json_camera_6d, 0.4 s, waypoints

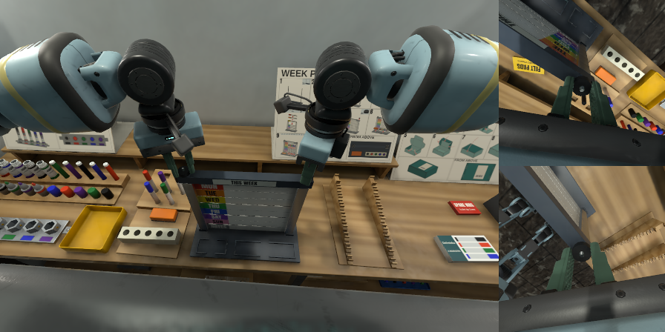R 125 17 436, 0 68 74, 45 -66 60, 25. L -145 6 446, -1 67 74, -94 24 -24, 23. Base. Head 4 48. Camera 627, 0 -67 -74
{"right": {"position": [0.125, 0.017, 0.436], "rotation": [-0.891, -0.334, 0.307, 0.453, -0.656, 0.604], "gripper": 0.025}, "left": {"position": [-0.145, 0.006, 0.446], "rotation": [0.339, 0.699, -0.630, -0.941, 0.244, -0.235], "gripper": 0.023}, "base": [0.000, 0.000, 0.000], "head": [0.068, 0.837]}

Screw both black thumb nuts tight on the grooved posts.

{"right": {"position": [0.125, 0.017, 0.436], "rotation": [-0.750, -0.488, 0.446, 0.661, -0.551, 0.510], "gripper": 0.016}, "left": {"position": [-0.145, 0.006, 0.446], "rotation": [0.340, 0.699, -0.629, -0.940, 0.245, -0.237], "gripper": 0.015}, "base": [0.000, 0.000, 0.000], "head": [0.067, 0.837]}
